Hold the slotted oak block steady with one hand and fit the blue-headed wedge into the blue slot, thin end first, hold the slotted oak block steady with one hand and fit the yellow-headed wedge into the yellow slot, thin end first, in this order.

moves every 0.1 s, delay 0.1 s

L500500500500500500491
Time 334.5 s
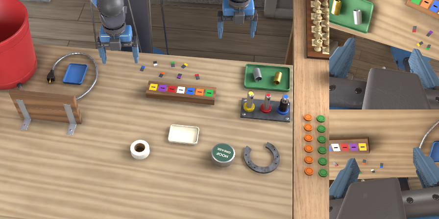C552 R442779518500600500400500503094e405728589 L537777540500600500400500503094e502743607

R501500501500497498500 L491502503500501500500
R502501502499493496500 L477506507500502500482
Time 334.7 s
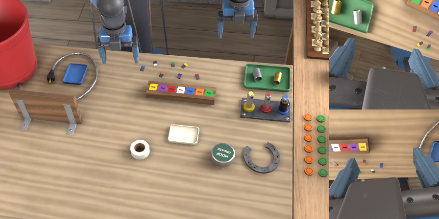C552 R442779518501600500400501501094e405729589 L536777540500600500400500503094e501743608

R503504503498489493500 L465512511500503500500
R504506504497487491500 L457517512500504500480
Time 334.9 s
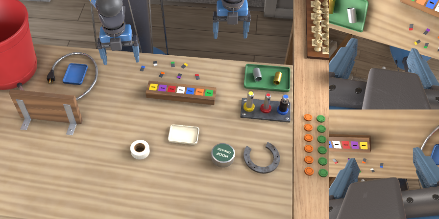C552 R443780519506600499400506492094e403730591 L529780543500600500400500505076e497746612

R504507504496486491500 L454520514500504500500
R504509505496485491500 L454521514500505500491
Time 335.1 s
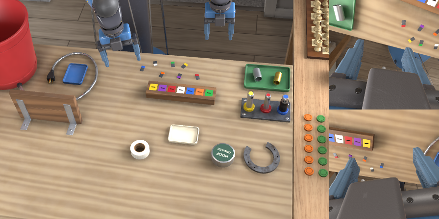C552 R444782520513599497403512481094e401733593 L518784546501600500400501509067e493748618

R505509504496485491500 L454521514500505501500
R506509504495485491500 L454521513500504501491
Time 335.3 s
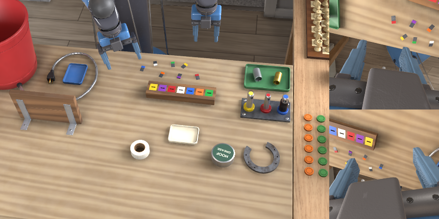C552 R444783521519598496405517472094e400734594 L511788548501600500401501512058e491748621

R506510504495486491500 L455521513500504500500
R505510504494486491500 L454521513500505500491
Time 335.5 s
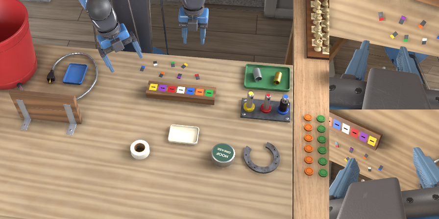C552 R446786521526596495411522461094e398736596 L500793551501600500401500515049e488749627

R504509504493486491500 L454521514500505501500
R504509504493486491500 L454521514500504501500
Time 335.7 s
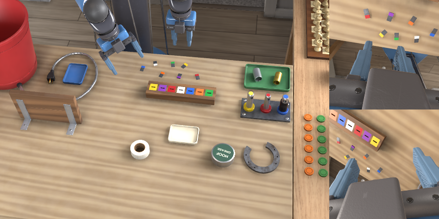C552 R447788522533594493417526450094e397737599 L490798554501600500402501519040e486750632

R505509503493487492500 L454521513499504501500
R505510504492487492500 L454522513500504501500
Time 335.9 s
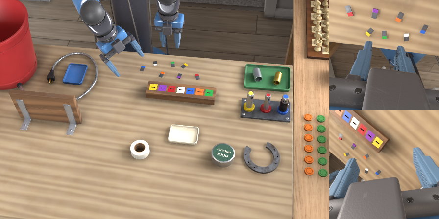C552 R448790523541591492427528438094e394739602 L477804558501600500403501522040e486750638

R505509504491487492500 L456522513500504501500
R505509504491487492500 L457521512500504501500
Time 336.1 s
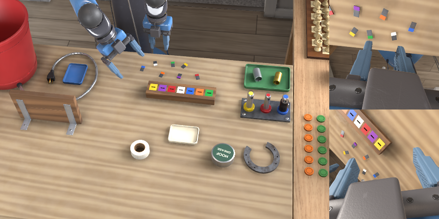C552 R449792524546588491433528431094e393740603 L470807560501600500403501525040e486750638

R505509503491487491500 L464520510500504501500
R505510504490488492500 L473518507500503501500
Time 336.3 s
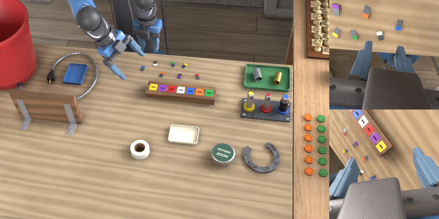C552 R451795525554583490445527421094e391742606 L459813564501600500404501528040e486750639

R505510504489488492500 L484512504
R505509504489488492500 L494505501
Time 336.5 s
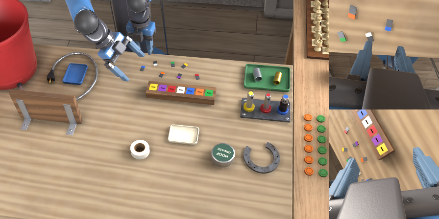C552 R452796526559580489452524416094e391742607 L456816565501600500404500530040e486750639

R505509504489489492500 L499501500
R505510504489490492500
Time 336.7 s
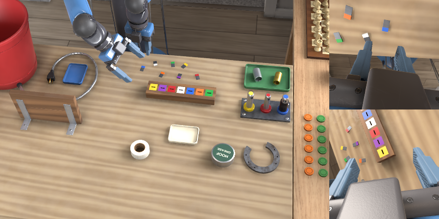C552 R453799526565575488461519410094e389743608 L455816565500600500404500529040e486750638

R505510504488490493500
R505511504488490493500
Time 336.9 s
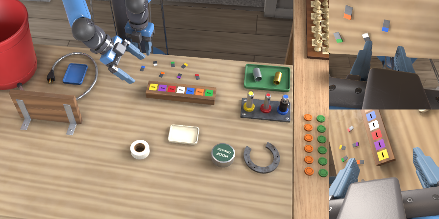C552 R454801527570570487469513406094e389744609 L455816565500600500404500529040e486750638

R504511504490492494500
R503511503492494495500
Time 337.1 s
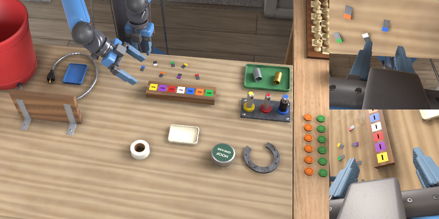C552 R455804528575564486478504403094e388744610 L455816565500600500404500529040e486750638

R502509501495496497500
R500504500
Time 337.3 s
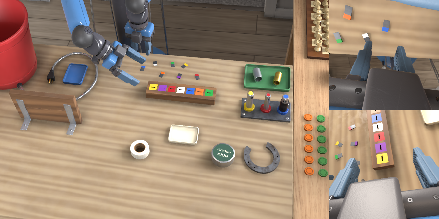C552 R456806529577562485481501402094e388744610 L455816565500600500404500529040e486750638

hold
hold
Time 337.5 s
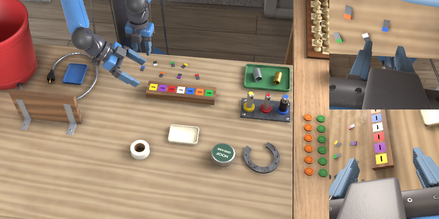C552 R456806528577562485481500402094e388744609 L455816565500600500404500529040e486750638

hold
R500502500 L500502500
R500509500e500509500 L500510500e500509500
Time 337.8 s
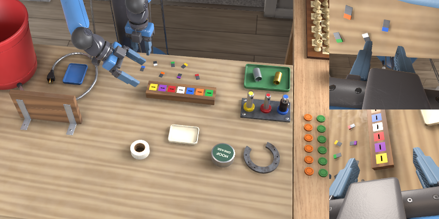C552 R456807528577562485481500402094e388744609 L455817565500600500404500529040e486750638

R500517500e500518501 L500518500e500518500
R500522500e500522501 L500520500e500522501
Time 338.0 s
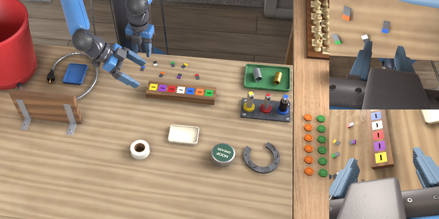C552 R455810529577562485481500402094e388745609 L455820565500600500404500529040e486752638

R500519500e500521501 L500518500e500521501
R500513500e500517502 L500514500e500517501
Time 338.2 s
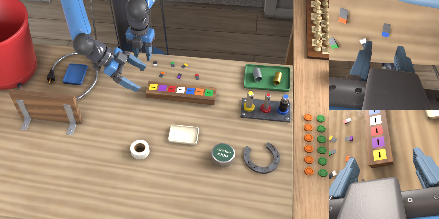C552 R456815528577562485481500402094e388752609 L455825565500600500404500529040e486759638

R500506500
hold
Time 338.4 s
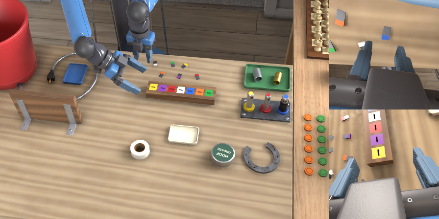C552 R456817528577562486481500402094e388754609 L455827565500600500404500529040e486761638

hold
R500500501
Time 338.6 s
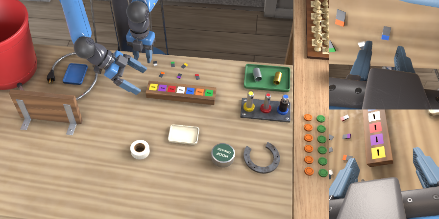C552 R456817528577562485481500402094e388754609 L455827565500600500404500529040e486761638

hold
L500502500500500500492
L500509501
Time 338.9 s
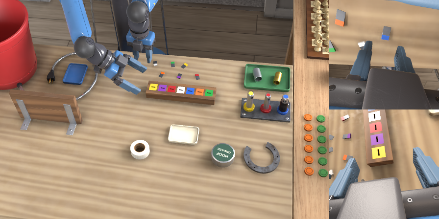C552 R456817528577562485481500402094e388754609 L455827565500600500404500529040e486761638

L499516501500500500485
L499516500
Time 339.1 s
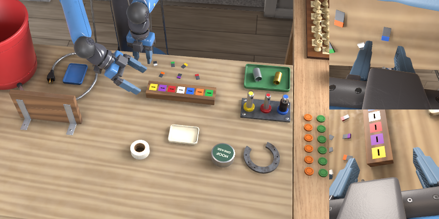C552 R456817528577562485481500402094e388754609 L455829565500600500404500529040e486761638

L500513500
L500509500
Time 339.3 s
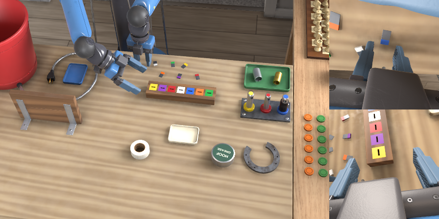C552 R456817529577562485481500402094e388754609 L455833565500600500404500529028e485761638

L500506500
hold
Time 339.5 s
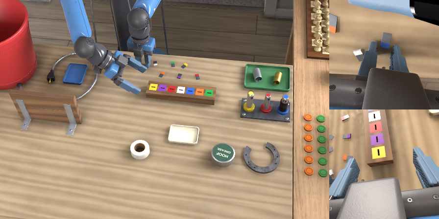C552 R456817528577562485481500402094e388754609 L455835565500600500404500529025e485761637

L500502500500500500475
hold
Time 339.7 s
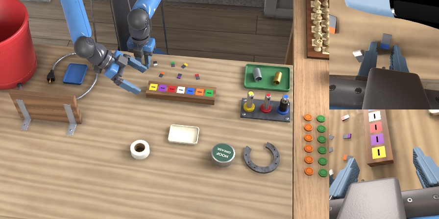C552 R456817529577562485481500402094e388754609 L455835565500600500404500529025e485761637

hold
hold
